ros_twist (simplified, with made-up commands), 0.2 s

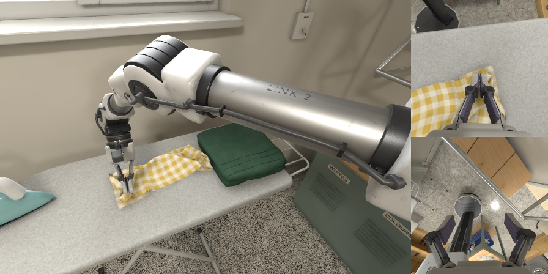R 563 -247 1330, 0 0 -100, 0 -100 0, 96. L 172 780 928, -39 -29 -87, -58 81 -1, 2. Camera -125 451 1461, 72 24 -64, 35 -94 4

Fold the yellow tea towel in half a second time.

right_twist: {linear: {x: 0.008, y: 0.002, z: -0.002}, angular: {x: 0.00, y: 0.00, z: 0.00}}
right_gripper: {position: 0.096}
left_twist: {linear: {x: 0.077, y: -0.050, z: -0.051}, angular: {x: 0.06, y: -0.02, z: 0.00}}
left_gripper: {position: 0.005}
